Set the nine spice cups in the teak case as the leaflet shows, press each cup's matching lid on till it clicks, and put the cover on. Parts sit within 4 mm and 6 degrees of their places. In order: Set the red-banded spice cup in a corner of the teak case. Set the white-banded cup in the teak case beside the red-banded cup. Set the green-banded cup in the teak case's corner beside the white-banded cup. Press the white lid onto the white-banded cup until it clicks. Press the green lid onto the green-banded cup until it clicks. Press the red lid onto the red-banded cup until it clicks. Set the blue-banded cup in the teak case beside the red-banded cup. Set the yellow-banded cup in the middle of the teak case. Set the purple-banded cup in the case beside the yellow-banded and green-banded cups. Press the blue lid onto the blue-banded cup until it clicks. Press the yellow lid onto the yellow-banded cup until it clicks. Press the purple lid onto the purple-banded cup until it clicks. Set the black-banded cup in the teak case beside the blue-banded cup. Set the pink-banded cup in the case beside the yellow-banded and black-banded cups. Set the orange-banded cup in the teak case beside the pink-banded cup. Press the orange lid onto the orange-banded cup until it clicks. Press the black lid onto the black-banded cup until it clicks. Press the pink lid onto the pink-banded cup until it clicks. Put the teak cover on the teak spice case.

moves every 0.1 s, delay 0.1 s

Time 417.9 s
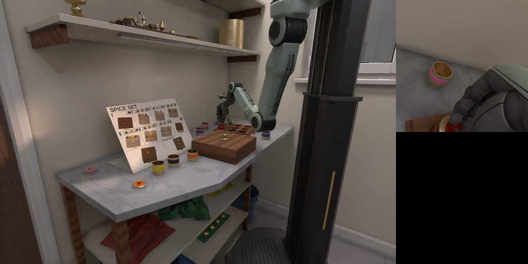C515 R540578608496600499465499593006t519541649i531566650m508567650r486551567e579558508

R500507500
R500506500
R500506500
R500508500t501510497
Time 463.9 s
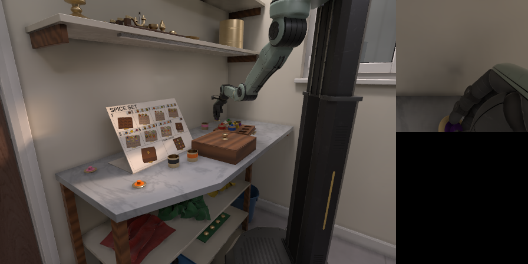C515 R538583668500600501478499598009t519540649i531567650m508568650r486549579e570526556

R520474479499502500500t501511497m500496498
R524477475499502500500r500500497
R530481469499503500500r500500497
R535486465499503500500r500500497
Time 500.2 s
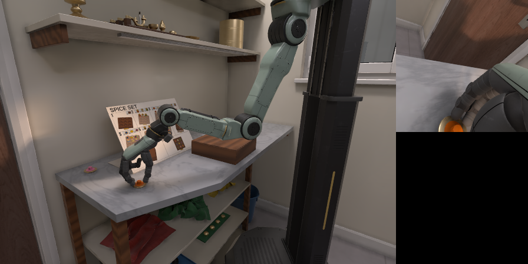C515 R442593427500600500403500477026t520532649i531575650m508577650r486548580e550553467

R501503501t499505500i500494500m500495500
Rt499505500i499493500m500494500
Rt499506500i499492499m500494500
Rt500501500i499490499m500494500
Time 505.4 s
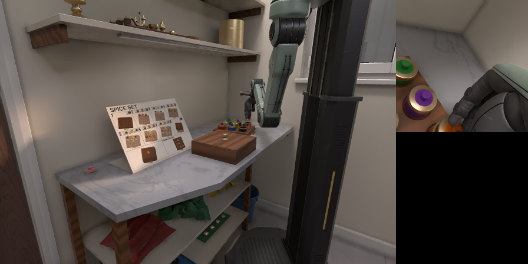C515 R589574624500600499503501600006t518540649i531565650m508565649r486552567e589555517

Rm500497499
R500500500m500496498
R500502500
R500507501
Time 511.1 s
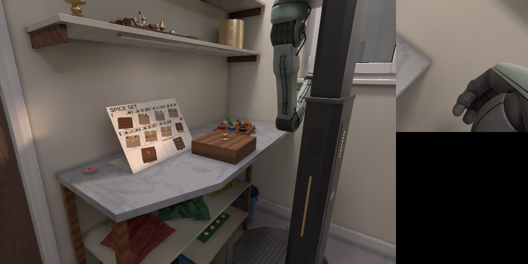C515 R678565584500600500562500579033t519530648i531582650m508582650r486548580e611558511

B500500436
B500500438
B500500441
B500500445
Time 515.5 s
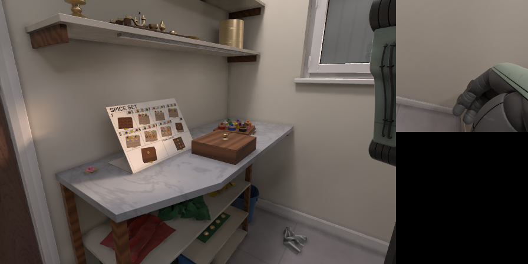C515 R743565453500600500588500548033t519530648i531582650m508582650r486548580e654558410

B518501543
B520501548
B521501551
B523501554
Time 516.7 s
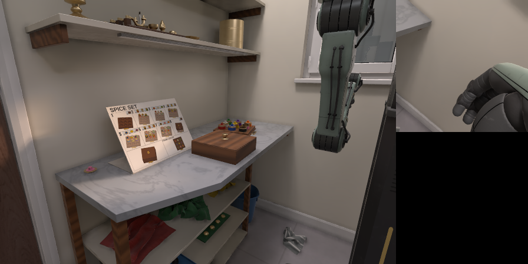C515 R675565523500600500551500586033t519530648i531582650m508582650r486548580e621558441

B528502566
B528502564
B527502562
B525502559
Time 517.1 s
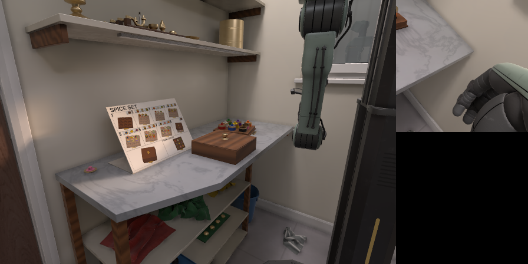C515 R640565539500600500532500595033t519530648i531582650m508582650r486548580e604558447

B523502555
B522501550
B520501546
B518501543
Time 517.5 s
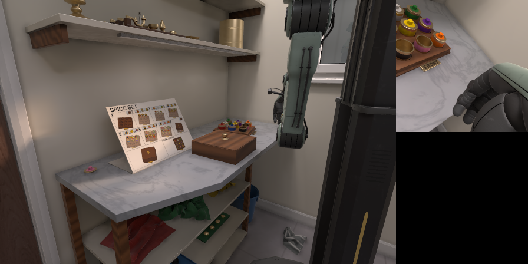C515 R610565546500600500516500599033t519530648i531582650m508582650r486548580e589558450

R501500500 B516501538
B514501532
B511501526
B508501520
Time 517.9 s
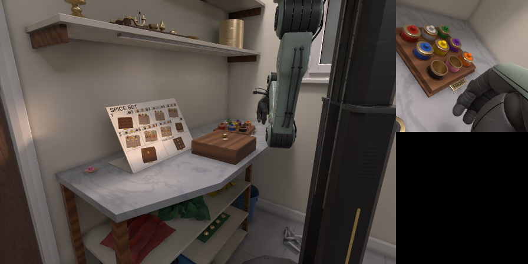C515 R589565548500600500505500600033t519530648i531582650m508582650r486548580e579558451

B506501513
R502500500 B503501507
hold
hold
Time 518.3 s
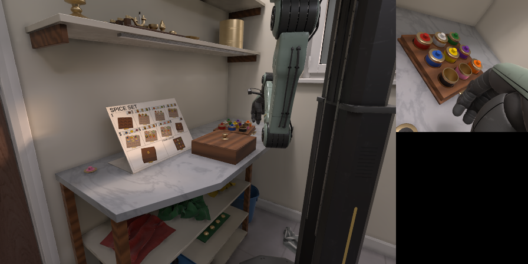C515 R583565549500600500502500600033t519530648i531582650m508582650r486548580e575558450

hold
hold
hold
R493510499 B500500500
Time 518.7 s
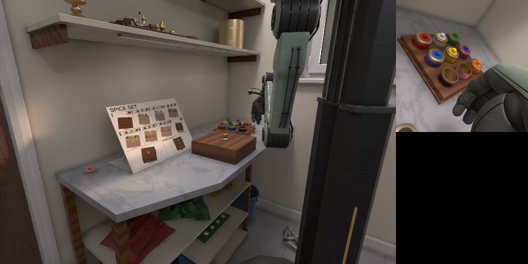C515 R584565549500600500502500600033t519530648i531582650m508582650r486548580e575558450

R487521498
R481527498
R478528498
R479521498
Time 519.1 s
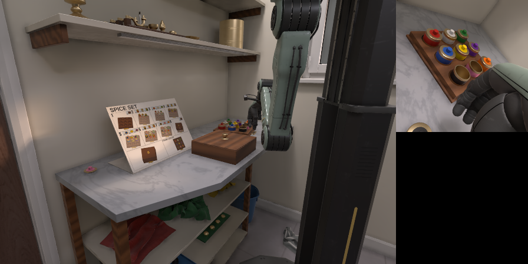C515 R577574548500600499502501600033t519530648i531582650m508582650r486548580e573560445

R483515498
R490516499
R495520499
R499513499
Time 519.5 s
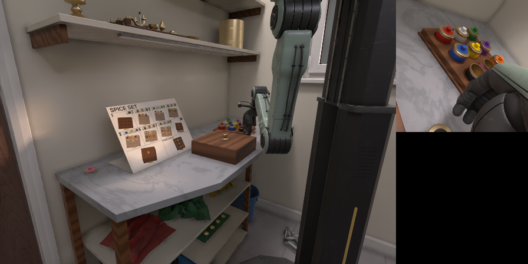C515 R571583548500600499502501600033t519530648i531582650m508582650r486548580e571560440

R500504499
hold
R500500500
R500501500i500498500m500498500
R500508501t500504500i500495500m500494500
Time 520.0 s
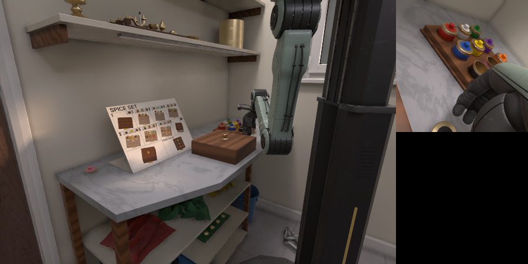C515 R571585547500600500502500600033t519530648i531582650m508582650r486548580e571561438

R500515501
R500516501i500495500m500494500
R500515500t500503501i500495500m500494500
R500511500t500503501i500495500m500494500
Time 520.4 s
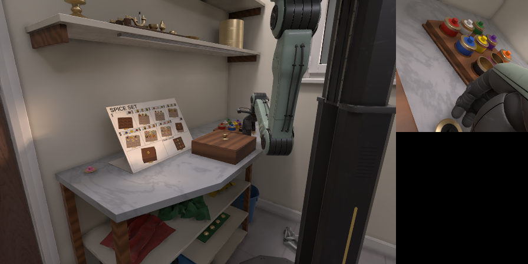C515 R571590548500600499502501600024t519534648i531577650m508576650r486548580e571561437

R500508500t500504500i500495500m500494500
R500504500t500506500i500495500m500494500
Rt500507500i500495500m500494500
Ri500494500m500497500
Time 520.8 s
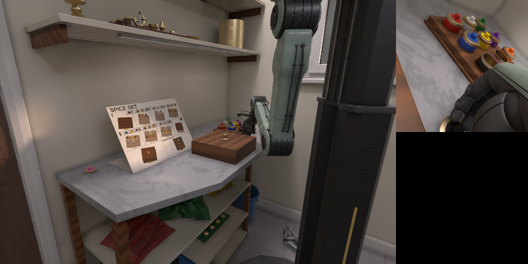C515 R571593548500600500502500600015t520536649i531571650m508568650r486548580e571561436

R500501500t500509499i500494500m500499499
R500492499t500505499i500494500
R500479501t500507498i499499499m500495498r500500499
R501469508t501510497i498497498m499492497r500500497
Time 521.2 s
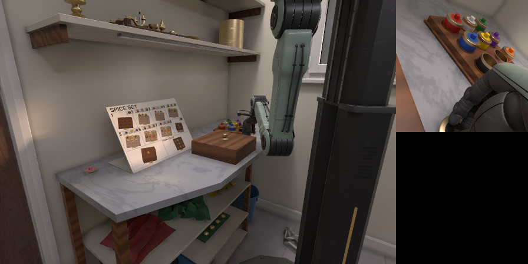C515 R571592548500600499502501600008t520540650i532565651m509568651r486548580e571561436

R501466518t501514495i498497497m499490496r500500496
R501465532t501514496i499496498m499492496
R502466544t500513496r500500496
R502477553
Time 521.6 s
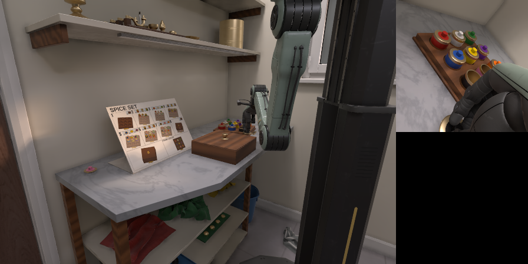C515 R571577556500600500502500600006t520541649i531566649m508567650r486548576e572559449

R503488557r500500497
R502495556r500501497
R502500551
R502507537r500501497
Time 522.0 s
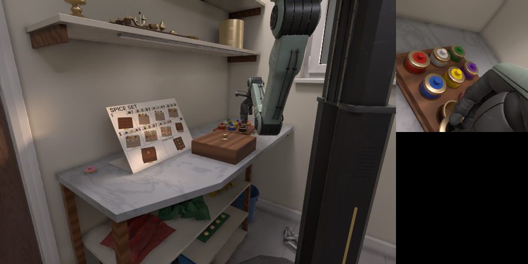C515 R573571580500600498501502600006t520541649i531566650m508567650r486548572e573550473

R501512521
R500509508t499512496r500501497
hold
R500501499
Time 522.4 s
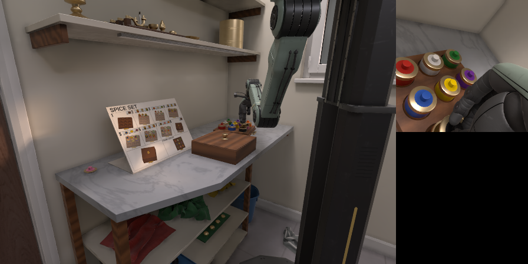C515 R573574591500600499501501600006t520541649i531566650m508567650r486550569e573545481

R500501499501501500500r500502499
hold
R500500500
hold
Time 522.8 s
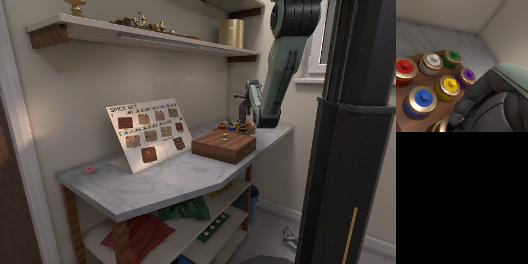C515 R573574591500600500502500600006t520541649i531565650m508567650r486552567e573546480

hold
hold
R501499500
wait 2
Rt498512496
hold
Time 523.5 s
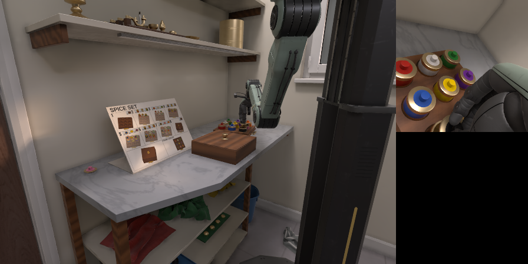C515 R573574591500600500502500600006t520541649i531565650m508567650r486552567e573546480

R499502500
R499507500
R500510500
R500511500
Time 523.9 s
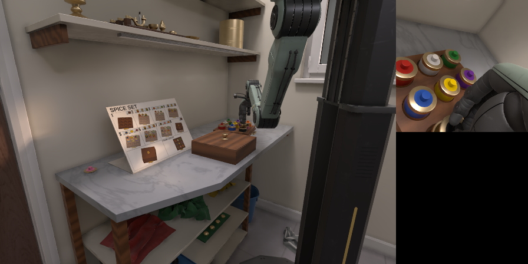C515 R573575591500600500502500600006t520541649i531565649m508567650r486552567e573546480

R499509500
R499507500
R500507499
R500507499
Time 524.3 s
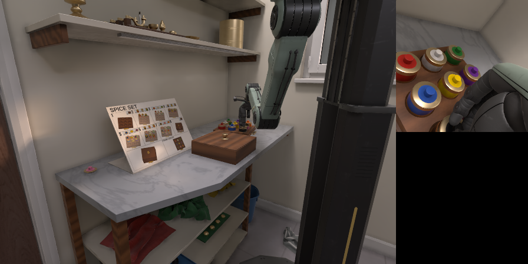C515 R573579591500600500502500600006t520541649i531565649m508567650r486552567e573547479

R500506500
R500508500
R500509500
hold
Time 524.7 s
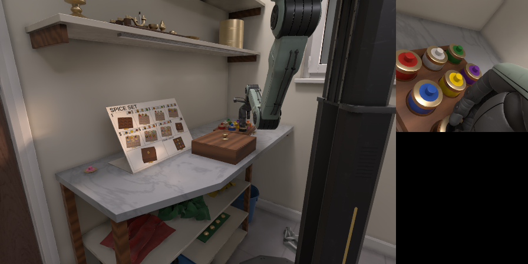C515 R573581591500600500502500600006t519541649i531565649m508566650r486552567e573547478

hold
R500506499t499506499i500498500m500496499
R500504499t500500501i500499500m500499500
R500501500t500499500i500501500m500501500
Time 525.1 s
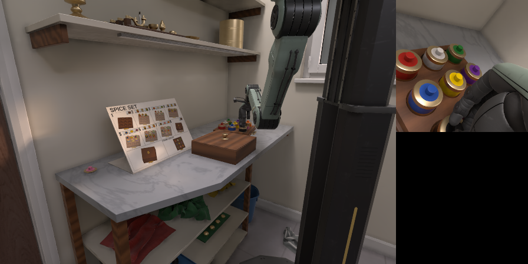C515 R573581591500600500502500600006t519541649i531565650m508566650r486552567e573547479

R500497500
R500486500500498500500t500499499i500501499m500501499
R498475499500497500500t500499500i500502500m500501500
R493475494500496500500t500495500i500506500m500505500r500500501
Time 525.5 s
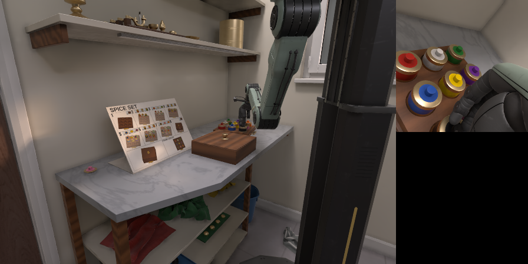C515 R573578591500600500501500600010t520539649i531566650m508568650r486552567e573546479

R484480487500494500500t500492500i500512501m500511500r500498505
R471484476500492500500t500490500i500513501m500513500r500499506
R460487467500492500500t500494500i500509500m500509500r500499506
R454490462499492500500t500499500r500499506
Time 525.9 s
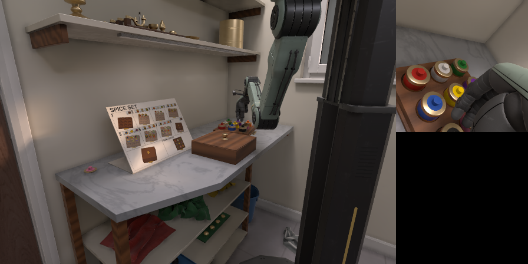C515 R566569586500600501492499600027t520532649i531577650m508578650r486551571e571547477

R451490460499492500500r500498505
R450491459499492500500r500498505
R451493459499492500500
R450493459499492501500
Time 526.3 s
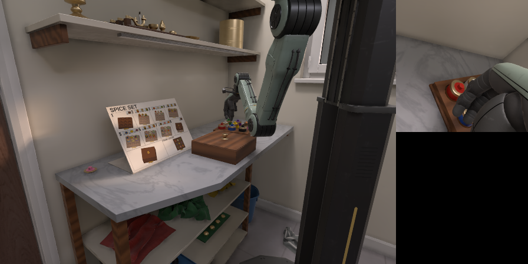C515 R545564569501600501481499598032t520530649i531581650m508582650r486549578e565553467

R450493459499492501500
R451493458499491500500
R452493458498491500500
R453494457498491501500
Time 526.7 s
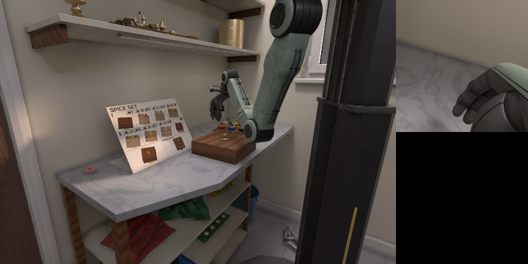C515 R523561551501600501469499595032t520531649i531581650m508582650r486548580e559556458

R453494456499490501500
R453494455499489500500
R454493455499489500500
R455493454499489501500
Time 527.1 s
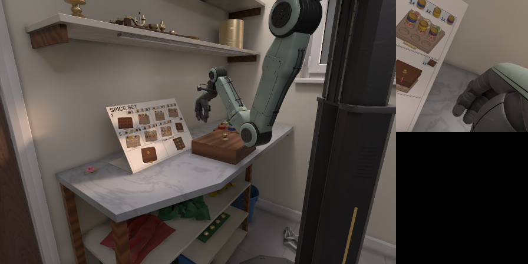C515 R503558532501600501455500589032t520531649i531581650m508582650r486548580e554557451

R455494454499488501500
R456494453499488501500
R456493452499487501500
R457494452499487500500
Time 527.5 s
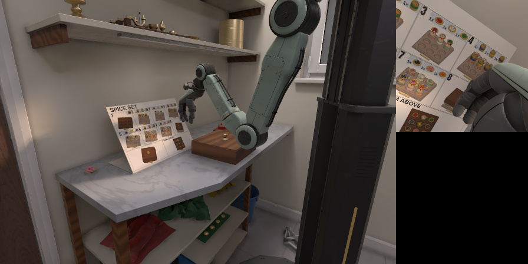C515 R483555512501600501440499580032t520531649i531581650m508582650r486548580e549557446

R458494452499487500500
R458494451499486501500
R459494450499486501500
R459494450499486501500
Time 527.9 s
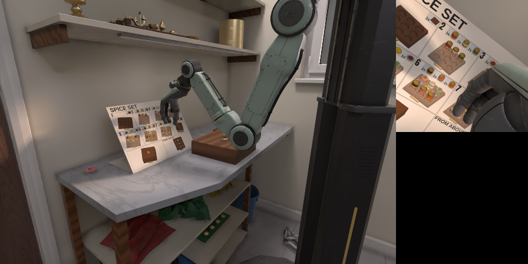C515 R464552491501600501425500567032t520531649i531581650m508582650r486548580e542556443

R458494450499486500500
R456495452499486500500
R455495454499487501500
R452495456499488501500
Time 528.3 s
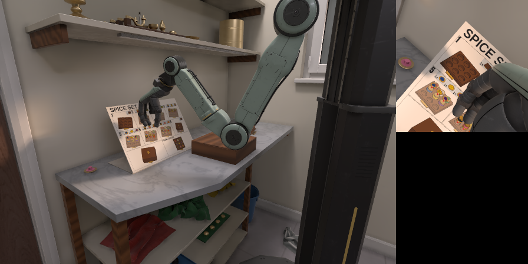C515 R446550469501600501413500550032t520531649i531581650m508582650r486548580e532553439

R450495459499489501500
R446496464499491501500
R443498471499493501500
R441500486499498501500
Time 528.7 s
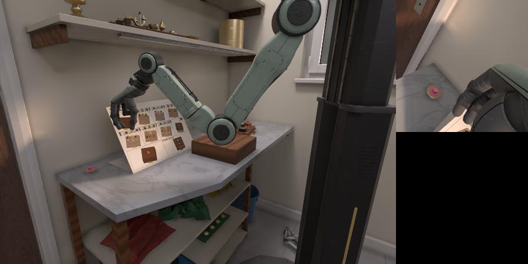C515 R424548452501600501406501535032t520531649i531581650m508582650r486548580e518546435

R441502500499503501500
R447509510500506502500
R454517516500508502500
R461526518500508502500
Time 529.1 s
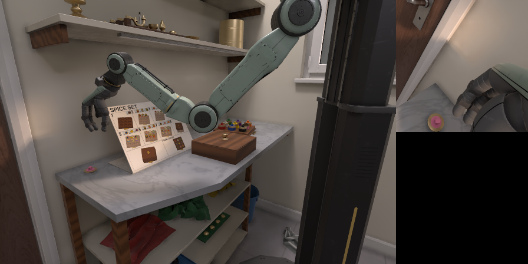C515 R400549450502600500407502537032t520531649i531581650m508582650r486548580e502535434

R468538516501508502500
R475549512501507502500
R482554508500506502500
R490552505500505502500
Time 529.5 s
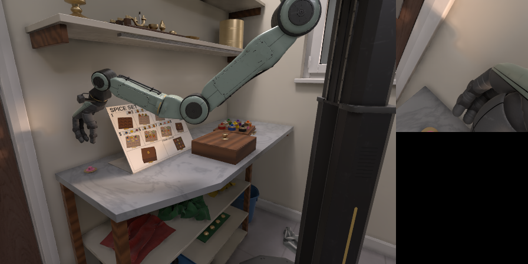C515 R385565457502600500412502547032t520531649i531581650m508582650r486548580e496528436

R496542502501503502500
R499529501
R500514500
hold
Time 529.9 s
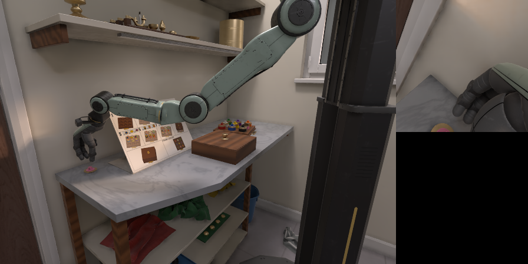C515 R382584458501600500414501551032t520531649i531581650m508582650r486548580e495528436

R500500500
hold
hold
R500508501t500501500m500499500
R500515502t500505500i500497500m500495500
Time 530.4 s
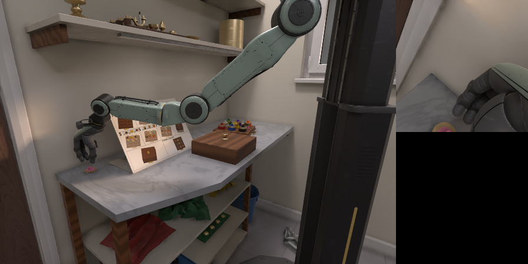C515 R382584458500600500414500551032t520531649i531581650m508582650r486548580e496529435

R500517501i500496500
R499515500t500505500i500496500m500494500
R500512500t500505500i500496500m500494500
R500508500t500505500i500496500m500494500
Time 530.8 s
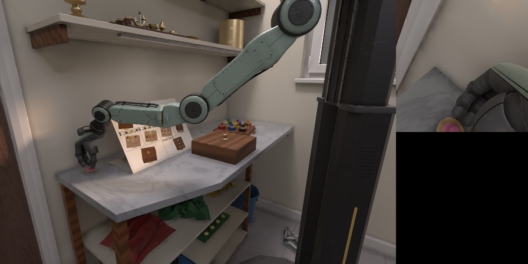C515 R382591459501600500414500551023t520535649i531578650m508577650r486548580e495528436

Rt500505500i500496500m500494500
Rt500505500i500496500m500494500
Rt500506499i500496500m500494499
R500500500t500500499i500495500m500497499
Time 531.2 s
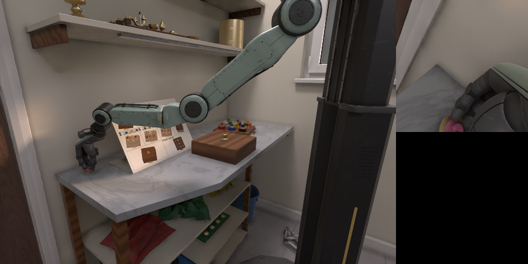C515 R382593459500600500414500551013t520540649i531573650m508569650r486548580e495528436

R500490500i500495500m500500499
R500475500i500495500
R500458500500499500500i500495500
R501446500i500495500
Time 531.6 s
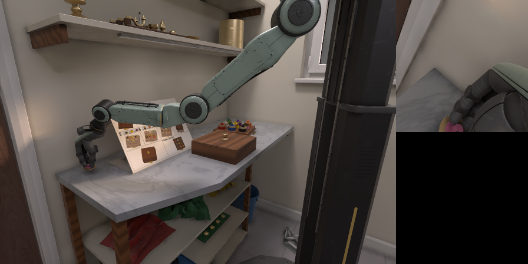C515 R382588459500600500414500551010t520539648i531567650m508569650r486548580e496529436

R503440499500498500500t500503500i499499500m500499500
R507440497500497499500t500507499i499499499m500497499r500500498
R517449493500496499500t501511497i498497498m500495498r500500496
R526458488499495499500t501511497
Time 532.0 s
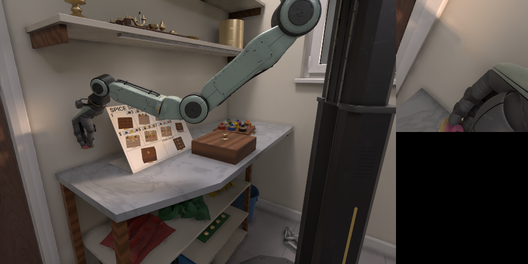C515 R384563458499600500413499549009t520540649i531566650m508568650r486548579e495528436

R535471484499494499500t501511497i499494498m499494498r500500496
R542482482500493499500r500500497
R548491483500493498500r500500497
R554496492r500501497
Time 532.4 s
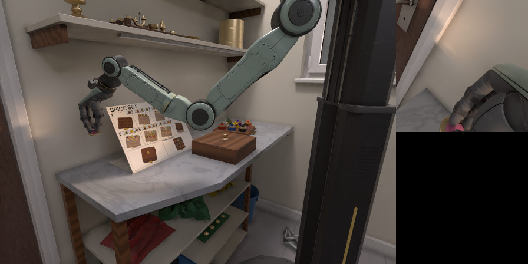C515 R398549451499600500409499541006t520541648i531565650m508568650r486548574e503535434

R559500503499501498500
R560502516499505498500r500501497
R558502526500507499500
R555502533500510498500r500501497
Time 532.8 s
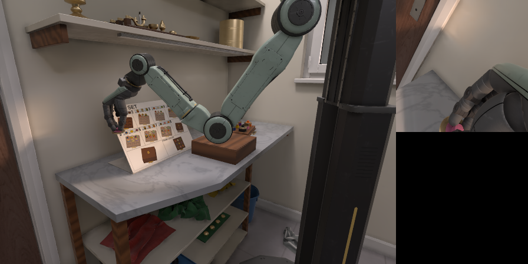C515 R423548452499600500409499541006t520541648i531565650m508567650r486549571e518547434

R552503537499512498500
R549503540500513498500
R548503542500513498500r500502499
R547503543500514498500
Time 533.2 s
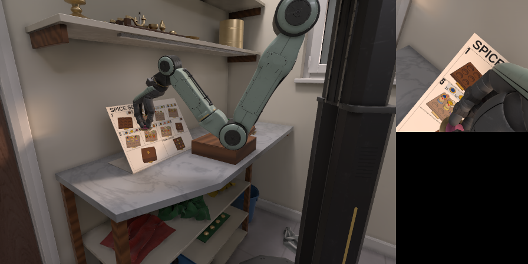C515 R446549467499600500417499556006t520541648i531565650m508567650r486550568e532553437

R546503544500514499500
R545503545500514499500
R545503546501515499500
R544503547501515499500
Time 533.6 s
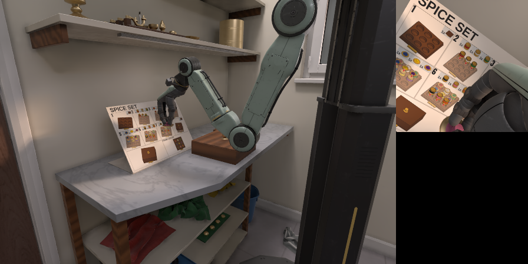C515 R466550486499600499430500571006t520541648i531565650m508568650r486552567e542556441

R544503547501514499500
R544502547501513499500
R544501546500512499500
R544501546500512499500
